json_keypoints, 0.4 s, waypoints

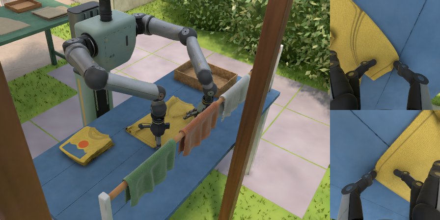R 550 -170 800, -4 4 -100, -71 70 6, 39, tips 0 -29 144, 23 103 129, 0 28 147, -23 100 131. L 646 113 800, -6 0 -100, 97 22 -6, 39, tips 0 29 145, 23 -102 129, 0 -28 147, -23 -102 129. Base. Camera 1270 -1086 1908, -47 64 -61, 79 61 3
{"right": {"points": [555.0, -175.5, 919.7, 570.5, -191.0, 798.1, 529.0, -149.7, 801.7], "thumb": [0.0, -28.6, 144.4], "index": [23.0, 102.7, 129.1], "middle": [0.0, 27.8, 146.6], "ring": [-23.0, 100.1, 131.4]}, "left": {"points": [653.5, 112.6, 919.8, 675.2, 119.6, 798.4, 617.8, 106.7, 801.7], "thumb": [0.0, 28.8, 144.5], "index": [23.0, -102.4, 129.3], "middle": [0.0, -27.8, 146.7], "ring": [-23.0, -102.2, 129.2]}, "base": [0.0, 0.0, 0.000]}

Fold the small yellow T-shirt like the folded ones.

{"right": {"points": [554.0, -174.0, 918.0, 565.0, -185.0, 796.7, 531.7, -151.9, 799.8], "thumb": [0.0, -22.7, 143.5], "index": [23.0, 100.7, 131.1], "middle": [0.0, 17.8, 144.6], "ring": [-23.0, 99.6, 131.1]}, "left": {"points": [652.5, 112.4, 916.0, 667.5, 117.8, 794.7, 621.7, 107.6, 797.7], "thumb": [0.0, 22.7, 143.4], "index": [23.0, -98.4, 132.3], "middle": [0.0, -17.7, 143.7], "ring": [-23.0, -99.2, 132.2]}, "base": [-0.1, 0.0, 0.000]}
